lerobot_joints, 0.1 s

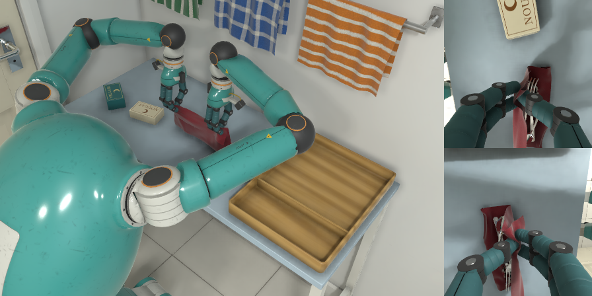R joints 122 55 -66 105 -75 100 80, 464 -74 117, -7 0 -100, -100 0 7, 0, tips 0 -7 146, 12 4 147, -12 4 147. L joints 117 60 -63 110 -77 100 77, 464 110 103, -6 -1 -100, 100 -1 -6, 0, tips 0 7 146, 12 -5 147, -12 -5 147. Torso joints 307. Base. Camera -294 -730 966, 56 47 -68, 65 -76 1
{"right_j1.pos": 122.1, "right_j2.pos": 55.0, "right_j3.pos": -65.8, "right_j4.pos": 105.4, "right_j5.pos": -75.2, "right_j6.pos": 100.0, "right_j7.pos": 80.3, "right_grip.pos": 0, "right_thumb_x.pos": 0.0, "right_thumb_y.pos": -7.4, "right_thumb_z.pos": 146.5, "right_index_x.pos": 11.5, "right_index_y.pos": 4.1, "right_index_z.pos": 147.5, "right_middle_x.pos": -11.5, "right_middle_y.pos": 4.5, "right_middle_z.pos": 147.2, "left_j1.pos": 117.0, "left_j2.pos": 60.5, "left_j3.pos": -62.7, "left_j4.pos": 109.7, "left_j5.pos": -77.3, "left_j6.pos": 100.3, "left_j7.pos": 77.0, "left_grip.pos": 0, "left_thumb_x.pos": 0.0, "left_thumb_y.pos": 6.9, "left_thumb_z.pos": 145.6, "left_index_x.pos": 11.5, "left_index_y.pos": -5.1, "left_index_z.pos": 146.5, "left_middle_x.pos": -11.5, "left_middle_y.pos": -5.1, "left_middle_z.pos": 146.8, "t1.pos": 306.8, "forward.pos": 0.0, "left.pos": 0.0, "turn_left.pos": 0.0}

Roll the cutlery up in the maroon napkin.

{"right_j1.pos": 122.9, "right_j2.pos": 54.6, "right_j3.pos": -65.9, "right_j4.pos": 103.8, "right_j5.pos": -74.4, "right_j6.pos": 100.8, "right_j7.pos": 79.4, "right_grip.pos": 0, "right_thumb_x.pos": 0.0, "right_thumb_y.pos": 5.7, "right_thumb_z.pos": 140.4, "right_index_x.pos": 11.5, "right_index_y.pos": -6.8, "right_index_z.pos": 142.5, "right_middle_x.pos": -11.5, "right_middle_y.pos": -5.2, "right_middle_z.pos": 143.0, "left_j1.pos": 117.7, "left_j2.pos": 60.3, "left_j3.pos": -62.7, "left_j4.pos": 108.5, "left_j5.pos": -76.9, "left_j6.pos": 100.7, "left_j7.pos": 76.3, "left_grip.pos": 0, "left_thumb_x.pos": 0.0, "left_thumb_y.pos": -5.0, "left_thumb_z.pos": 139.6, "left_index_x.pos": 11.5, "left_index_y.pos": 3.7, "left_index_z.pos": 142.7, "left_middle_x.pos": -11.5, "left_middle_y.pos": 3.7, "left_middle_z.pos": 142.9, "t1.pos": 306.3, "forward.pos": 0.2, "left.pos": 0.0, "turn_left.pos": 0.0}
